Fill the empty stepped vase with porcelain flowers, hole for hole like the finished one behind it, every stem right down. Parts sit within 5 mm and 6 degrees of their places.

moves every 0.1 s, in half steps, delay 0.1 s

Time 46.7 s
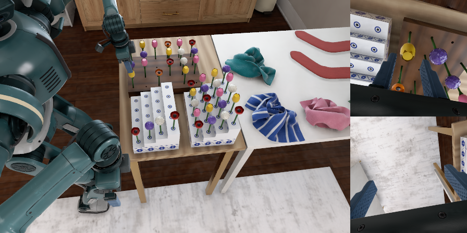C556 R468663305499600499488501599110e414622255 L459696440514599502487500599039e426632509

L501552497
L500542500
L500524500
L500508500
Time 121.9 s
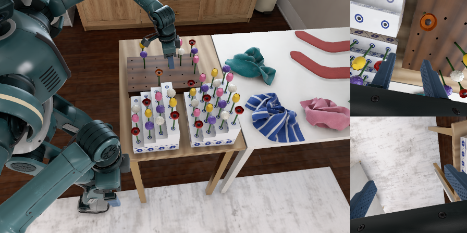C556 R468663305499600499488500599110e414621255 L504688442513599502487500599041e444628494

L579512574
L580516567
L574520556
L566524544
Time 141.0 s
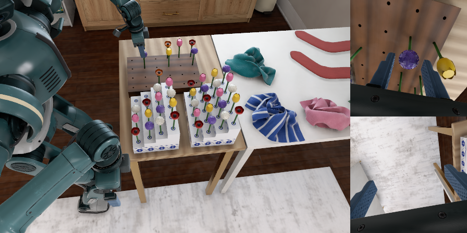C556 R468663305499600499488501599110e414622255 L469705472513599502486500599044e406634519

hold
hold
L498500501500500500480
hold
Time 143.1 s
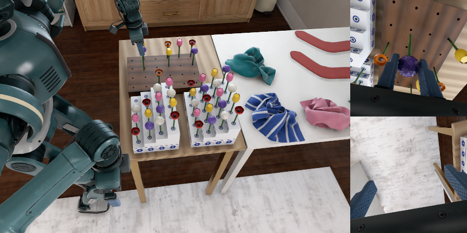C556 R468663305499600499488501599110e414621255 L471687453514599502486500599031e420627513

L514488393
L516488392
L518490396e577486419
L516494401e567488420
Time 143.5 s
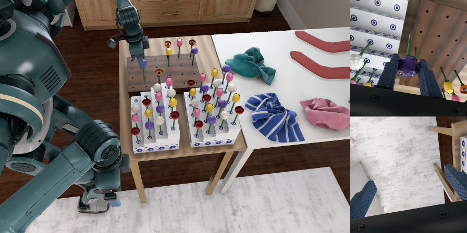C556 R468663305499600499488501599110e414621255 L474684430514599502486500599031e439624499

L515498408e555492424
L511506431e539502441
L508514455e524506460
L505522479e511510483
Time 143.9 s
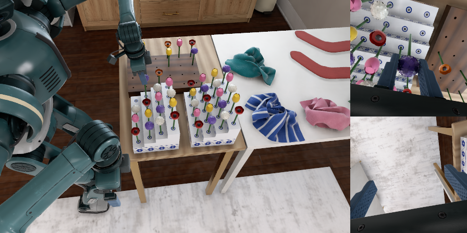C556 R468663305499600499488501599110e414621255 L477683411514599502486500599031e451623482

L502526495e504512495
L500518500
hold
hold
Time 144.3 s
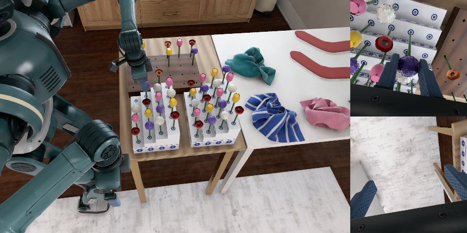C556 R468663305499600499488501599110e414621255 L478688408514599502486500599031e453625480

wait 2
L498506501
L498510501
L500512500
L500510500
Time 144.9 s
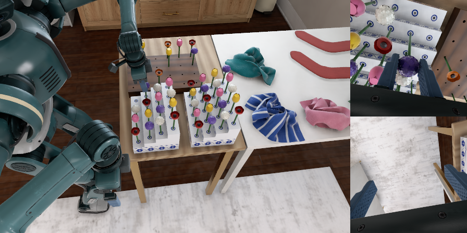C556 R468663305499600499488501599110e414621255 L477689408514599502486500599031e453626480

L500510500
L500510500
L500512500
L500512500
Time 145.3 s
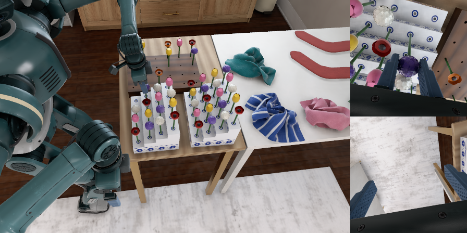C556 R468663305499600499488500599110e414621255 L477692408514599502486500599031e453627480

L502512499
L502512499
L501510502
L501510502
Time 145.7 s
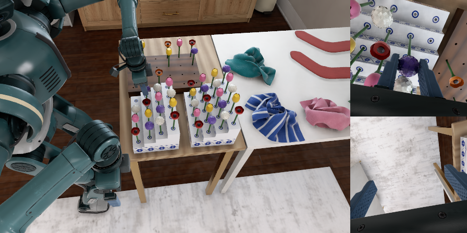C556 R468663305499600499488500599110e414621255 L478694408514599502486500599031e454628480

L501512502
L502512499
L502510499
L500510500
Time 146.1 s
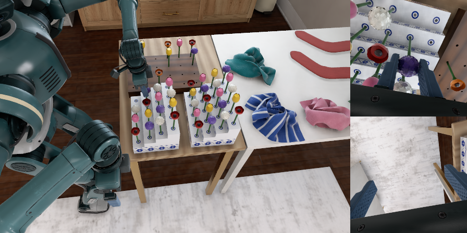C556 R468663305499600499488501599110e414621255 L478697409514599502486500599031e454630480

L501512502
L501512502
L503510501500500500510
L502506499500500500507
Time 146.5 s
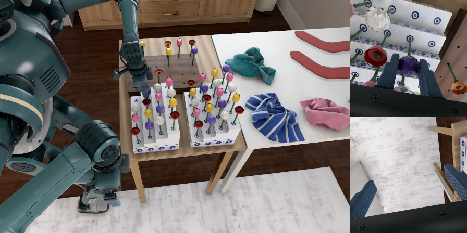C556 R468663305499600499488501599110e414621255 L478699409514599502486500599031e454631480

L500504500
hold
hold
hold
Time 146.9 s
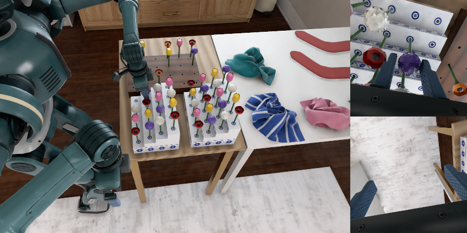C556 R468663305499600499488501599110e414621255 L478700409514599502486500599038e454631480

L500472500
L500446500500500500503
L498442505
L495454516
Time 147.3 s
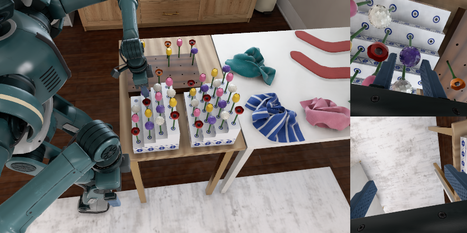C556 R468663305499600499488501599110e414621255 L478694409514599502486500599041e453629480

L488464547
L480472578
L475480594
L474488602e425492582
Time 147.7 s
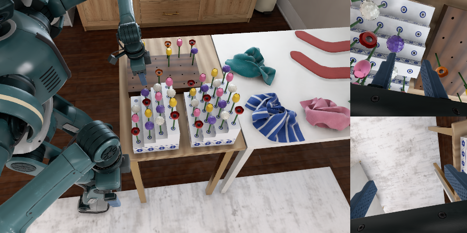C556 R468663305499600500488500599110e414622255 L476686418514599502486500599041e447625490

L475494603
L478498604
L483504606
L488510606
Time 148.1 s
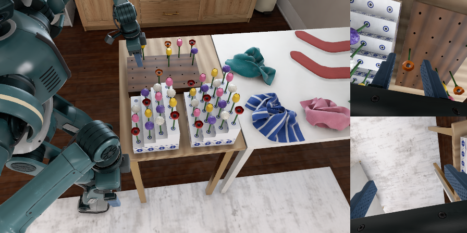C556 R468663305499600500488500599110e414622255 L470684441514599501486501599041e429625507

L492516606
L494520605502500499500
L498524605
L499528602
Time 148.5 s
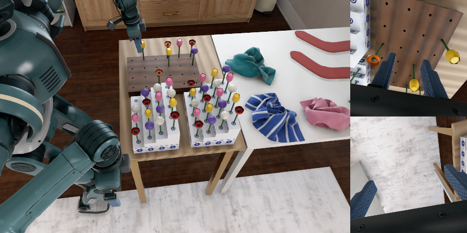C556 R468663305499600500488500599110e414622255 L468687464514599501486501599041e409630518

L500528590
L500528577
L501526549
L500522525
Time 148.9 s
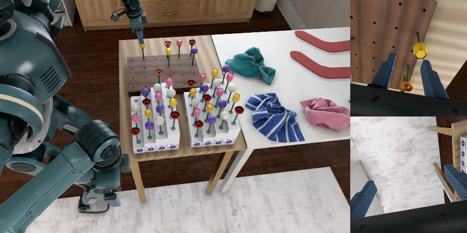C556 R468663305499600499488500599110e414622255 L468693484514599501486501599041e395633521

L500512509
hold
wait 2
L500500500
L500514500
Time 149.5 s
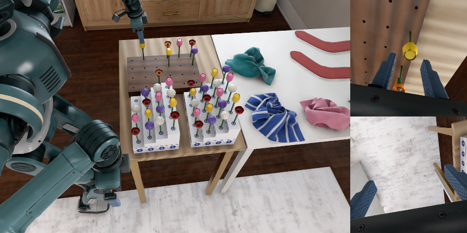C556 R468663305499600499488501599110e414621255 L468696487514599502486500599041e394634521

L501536497
L501550497
L499548498e511502499
L500534500
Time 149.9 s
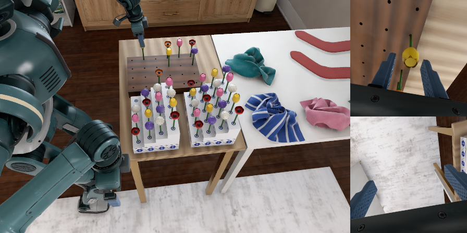C556 R468663305499600499488501599110e414621255 L468703487514599502486500599041e395635521

L500514500
hold
hold
L500500500500500500479
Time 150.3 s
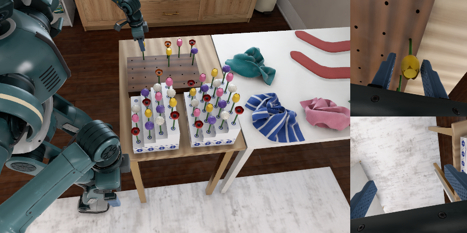C556 R468663305499600499488500599110e414621255 L468707487514599502486500599041e396635521

hold
L500500500
hold
hold
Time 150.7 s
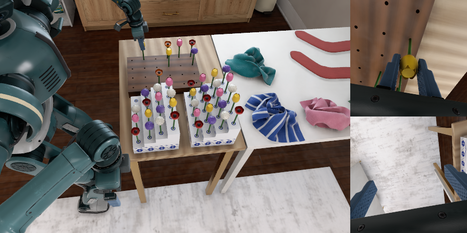C556 R468663305499600499488501599110e414621255 L468707487514599502486500599027e396635521

hold
L500500500500500500490
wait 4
L500484500
L500468500
L500460500
L500460500
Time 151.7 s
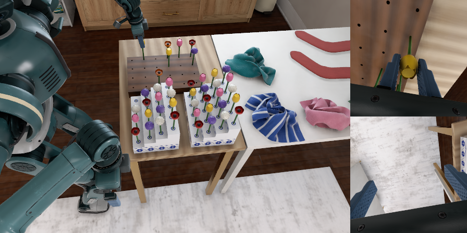C556 R468663305499600499488501599110e414621255 L468703487514599502486500599027e395634521

L500460500
L499460498
L498458483
L494456463
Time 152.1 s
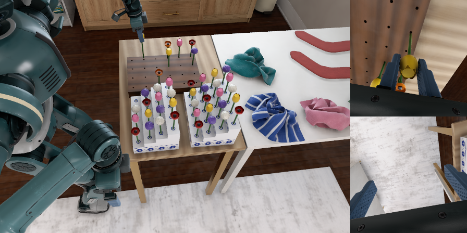C556 R468663305499600499488501599110e414621255 L467694486514599502486500599027e394633521

L489462431
Re501500502 L485472406e549482490
L486482395
L489486393
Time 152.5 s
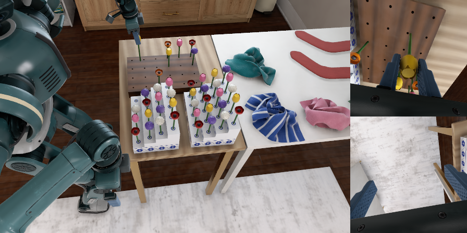C556 R468663305499600499488501599110e414621255 L465687470514599502486500599027e400630520

L492492389
L495496387
L501500389e602480445
L503502390
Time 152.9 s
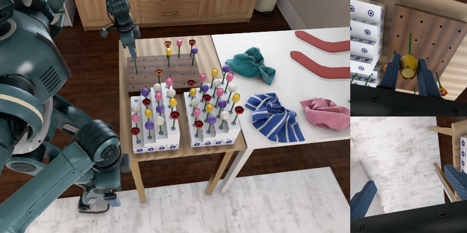C556 R468663305499600499488501599110e414621255 L464685446514599502486500599027e420627513

L506504391
L509508392498502501500
L508512394
L507514401
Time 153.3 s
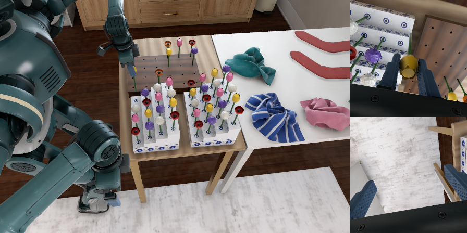C556 R468663305499600499488501599110e414621255 L465686422513599502487500599027e441624497

L506518425e548502428
L505522450
L503526476
L501526493
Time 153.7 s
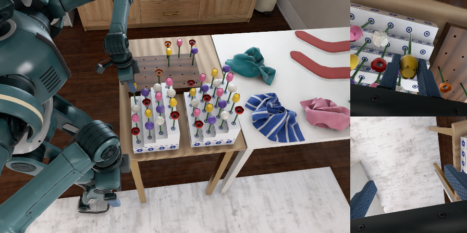C556 R468663305499600499488501599110e414621255 L466691407514599502487500599027e453625481

L500518500
hold
hold
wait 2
L500504500
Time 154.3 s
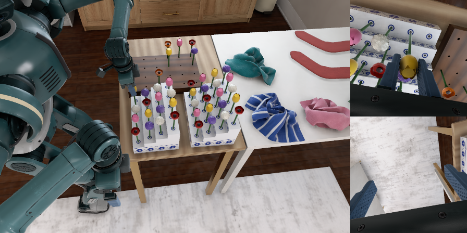C556 R468663305499600499488501599110e414621255 L466694407514599502487500599027e453628480

L498510501
L498512501
L500510500
L502510499
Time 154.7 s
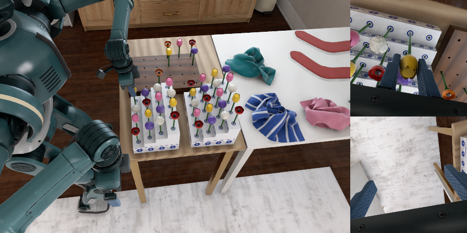C556 R468663305499600499488501599110e414621255 L466696407514599502487500599027e453629480

L500512500
L500512500
L500512500
L500512500
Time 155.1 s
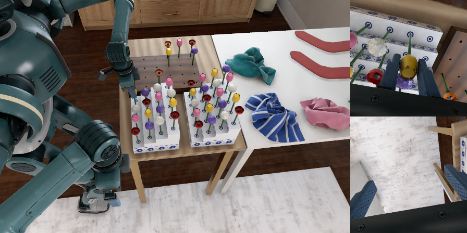C556 R468663305499600499488501599110e414621255 L466698407514599502487500599027e454630480

L500512500
L500510500
L502510499
L502510499
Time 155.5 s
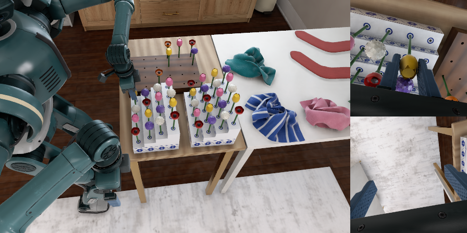C556 R468663305499600499488501599110e414621255 L466701407514599502487500599027e454631480

L500512500
L501512502
L501512502
L501510502
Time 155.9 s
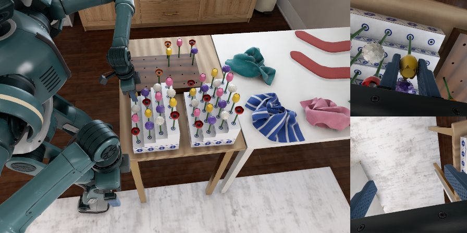C556 R468663305499600499488501599110e414621255 L467703407514599502487500599027e454633479

L500510500
L502510499500498500510
L502508499500498500507
hold
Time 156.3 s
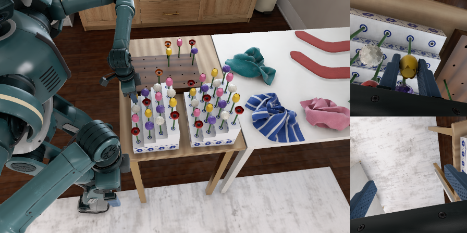C556 R468663305499600499488501599110e414621255 L467706407514599502486500599032e454634479

hold
hold
hold
hold
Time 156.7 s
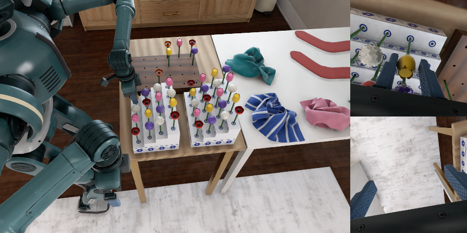C556 R468663305499600499488501599110e414621255 L467706407514599502486500599034e454634479

L500468500
L502436504500500500510
L508422511
L517424525500498500500
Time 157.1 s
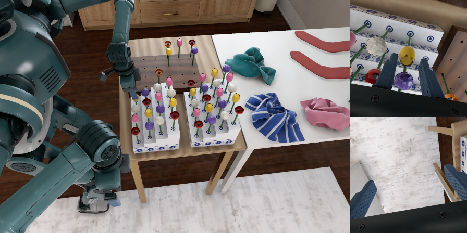C556 R468663305499600499488500599110e414621255 L467697407514599502486500599038e454631480

L538440548
L557460570501496502500
L565480581
L569490586500498500500e463496546
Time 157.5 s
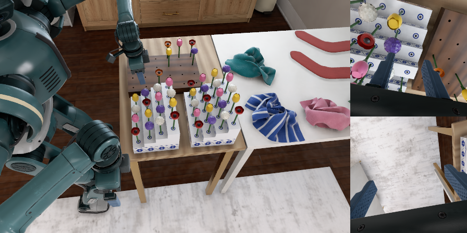C556 R468663305499600499488500599110e414621255 L476685419513599502484500599044e448625488

L569498586501498497500
L569504584
L568510586500498500500
L567510585
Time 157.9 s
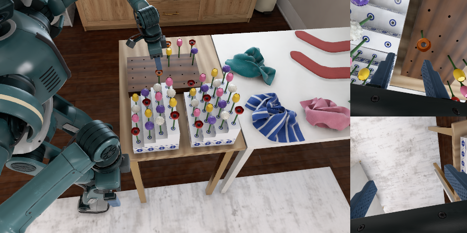C556 R468663305499600499488500599110e414621255 L491685438514599502483500599044e441625497

L569508586502498499500
L569510581502498499500
L569512581500496500500
L571512580
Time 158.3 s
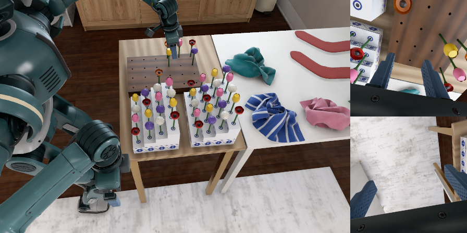C556 R468663305499600499488500599110e414621255 L506687456513599502481500598044e439628500

L573514579502498499500
L573518575502496499500
L568522566
L560526554
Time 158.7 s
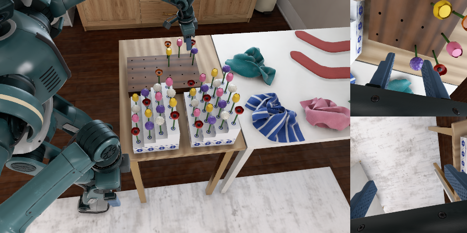C556 R468663305499600499488501599110e414621255 L522691473512599503479500598044e443631496

L541526535
L519522515501498497500
L507514505
hold
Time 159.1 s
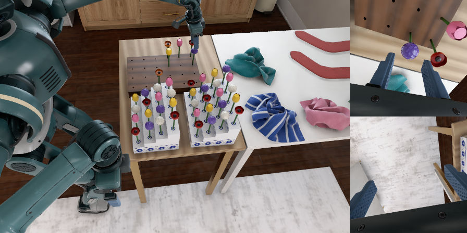C556 R468663305499600499488501599110e414621255 L529696480513599503478500598044e447635490

hold
L501498497
hold
hold
